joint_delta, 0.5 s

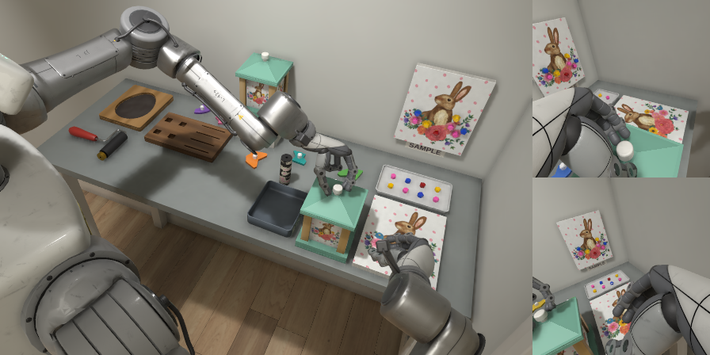R joints 6 39 19 112 -117 70 -139, 571 -328 209, 26 70 -67, 94 -34 0, 30, tips 15 27 134, 25 74 135, 6 74 135, -11 74 131. L joints 88 31 -97 97 47 -32 99, 660 -149 185, -16 -41 -90, -93 38 -1, 32, tips 15 -26 134, 25 -75 135, 7 -75 136, -11 -45 68. Torso joints 798. Base. Camera 38 -484 892, 52 48 -71, 69 -72 3

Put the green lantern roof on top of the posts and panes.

R497497498499498496497500t500500500i500500500m500500500r500500500 L497552523552483481553515t498508500i500491500m500491500r500500503 T504 B500500500
